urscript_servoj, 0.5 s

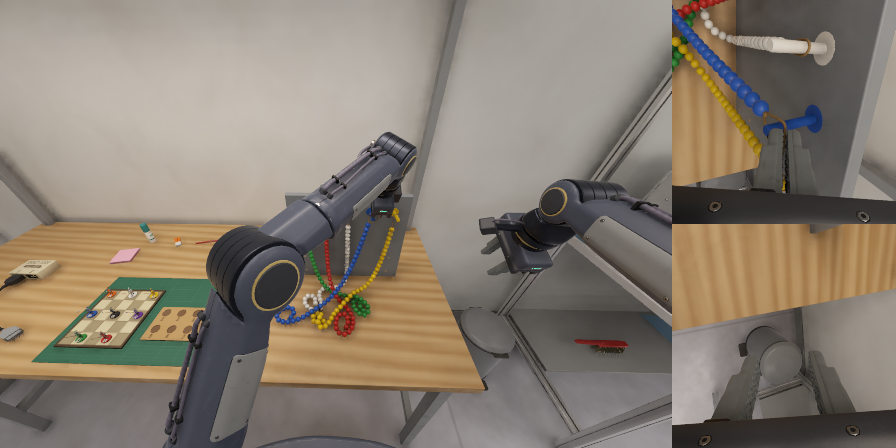R joints 7 -2 4 92 -18 66 -95, 448 -331 297, 39 1 -92, 92 2 39, 40. L joints -44 48 -7 43 -29 79 130, 590 -74 330, 48 2 -88, 88 2 48, 2. Torso joints 462. Base. Camera 60 4 672, 81 5 -59, 6 -100 0
servoj([0.1303, -0.0387, 0.0724, 1.6138, -0.3145, 1.1432, -1.6550]) # right
rq_move(162) # right
servoj([-0.7720, 0.8434, -0.1187, 0.7527, -0.5038, 1.3833, 2.2643]) # left
rq_move(250) # left
set_torso([0.462])
set_base([0.000, 0.000, 0.0000])

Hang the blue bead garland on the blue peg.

servoj([-0.7363, 0.9246, -0.1159, 0.6027, -0.4916, 1.4271, 2.2081]) # left
rq_move(255) # left
set_base([0.000, 0.000, -0.0001])
